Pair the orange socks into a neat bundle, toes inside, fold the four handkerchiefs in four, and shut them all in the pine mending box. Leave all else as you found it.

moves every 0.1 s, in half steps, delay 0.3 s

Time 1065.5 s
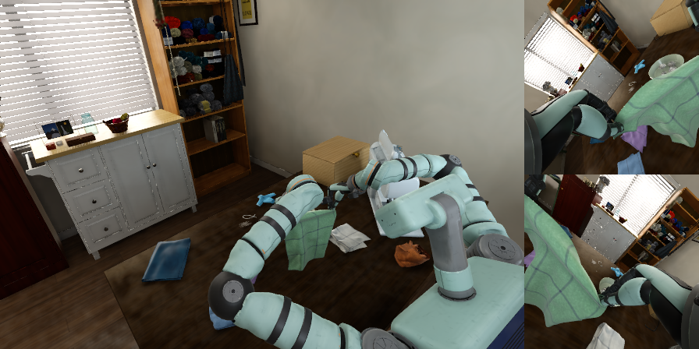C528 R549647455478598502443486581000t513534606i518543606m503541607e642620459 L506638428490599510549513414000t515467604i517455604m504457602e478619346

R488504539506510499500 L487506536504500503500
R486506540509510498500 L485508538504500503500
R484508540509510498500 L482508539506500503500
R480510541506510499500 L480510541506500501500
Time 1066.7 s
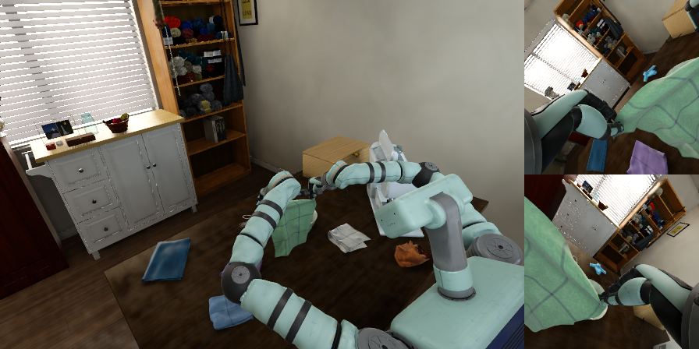C528 R536655484485597517461478590000t514534606i518542606m503541607e627627460 L494646457488598518548522415000t515467604i517455604m504457602e480630363

R511530488492512490500t500517495i498491497m501494497 L512534478489500492500
R514534482488512489500t500513496i499493497m501495497 L517536473487500491500
R514536478487512491500t500512497i499493498 L520538469487500493500
R519534477489510494500t500513496i499492497m500495497 L523538468489500494500
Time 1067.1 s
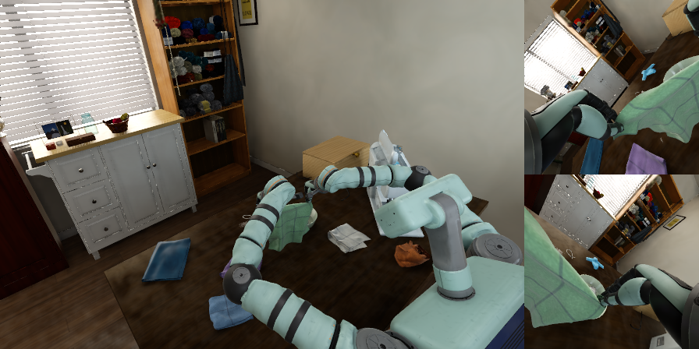C528 R534662487491598517469481593000t514534606i518543606m503541607e621629460 L492653459490598516548519415000t515467604i517455604m504457602e480634365

R521532474489508496500t499512496i499492497 L523536464489500494500
R522532470488506498500t499513496i499491497 L524536462489500494500
R523532468488506498500t500514495i499490496 L526538460489500494500
R525532466489508496500t500515495m501495497 L528538459489500494500e492504486
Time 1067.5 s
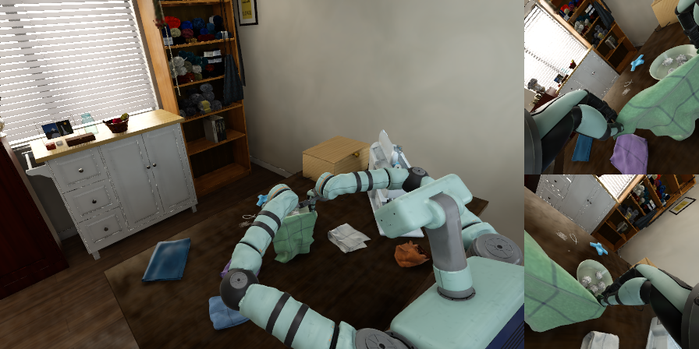C528 R537670483498600509476491597000t514535606i518544606m504542607e620630460 L496662453496600508549509413000t515467604i517455604m504457602e478636363

R525532466491506496500t500517495i498489496m501494497 L528538459489500494500
R525532466490506498500t500518494 L526536458489500492500
R525530466488506498500 L526536460491500492500
R525530466490506498500 L526538462491500494500
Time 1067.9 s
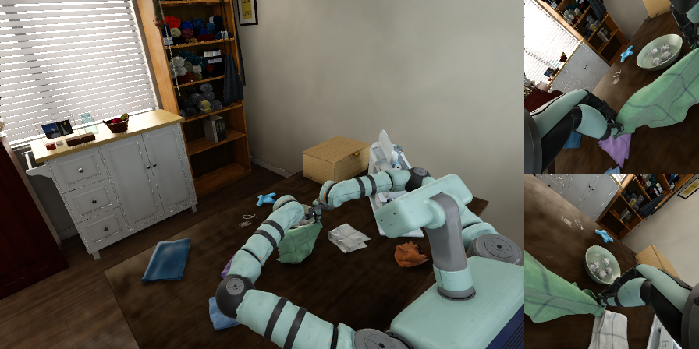C528 R542678476500600500482500598000t515535606i519544606m503541606e622631460 L502671444499600500549500413000t515467604i517455604m504457602e476637359

R523530468492506498500i498488496 L523538464491500496500
R522530470492504498500 L523536466491500496500
R522528472492504498500 L523536468491500494500
R522526472492504498500t499517495i498489496 L523536468491500494500
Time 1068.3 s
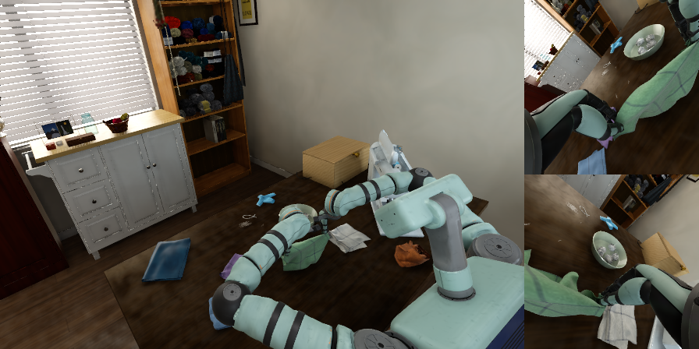C528 R547686468501600493486507599000t515535606i519544606m504541607e624632461 L507680435504600493549492413000t515467604i517455604m504457602e475638356

R522526472492504498500t499513496i498491497m500495498 L521534467491500494500
R519526473494504499500t498511497i498492497m500496498 L520534469493500497500
R519526473494504499500 L520532469493502497500
R519524473494504499500 L520530469493502495500
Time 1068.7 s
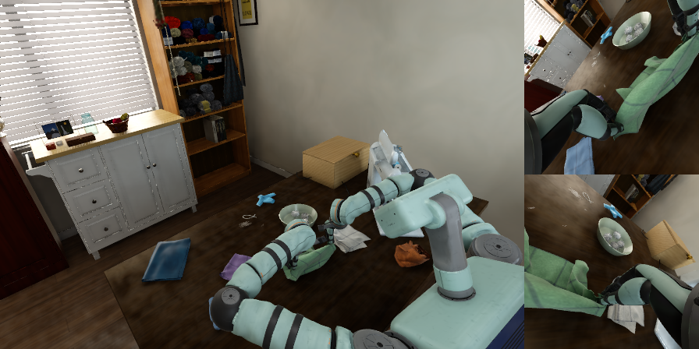C528 R552693461502599487489513599000t515535606i519544606m504541607e626634462 L512689428508599487549485414000t515467604i517455604m504457602e474640354

R519522475494504499500 L520528471493500495500
R517520477494502499500 L520528471493500497500
R516520479494502499500 L519526473493500497500
R516520479494502499500 L517524475494500497500
